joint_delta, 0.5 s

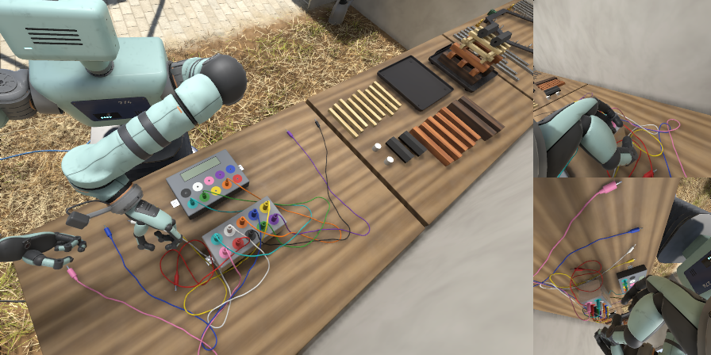R joints 98 64 -58 92 -61 71 -15, 582 -38 1032, 42 90 -10, -68 24 -69, 11, tips 14 23 90, 14 56 92, 5 36 62. L joints 146 48 -108 101 -134 114 -51, 604 112 1031, 58 -10 -81, -18 -98 0, 10, tips 14 -24 91, 14 -56 91, 5 -37 62. Torso joints 119. Base. Camera 740 232 1584, -42 22 -88, 23 96 14

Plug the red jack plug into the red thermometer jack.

R484518505524525491558499t500500500i500500500m500500500 L476496497521485491538501t500500500i500500500m500500500 B500500500
